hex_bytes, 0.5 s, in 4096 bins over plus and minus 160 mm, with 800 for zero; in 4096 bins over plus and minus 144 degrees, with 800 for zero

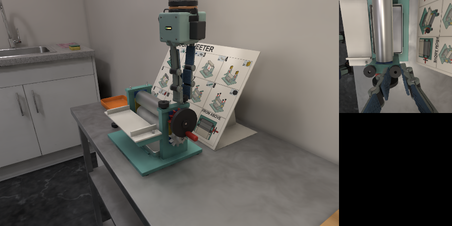R 30 185 555, 0 100 0, 67 0 74, 24. Base. Camera 1171, -1 40 92, 100 2 0

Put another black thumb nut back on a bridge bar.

800800800800800AF5FFC800800800
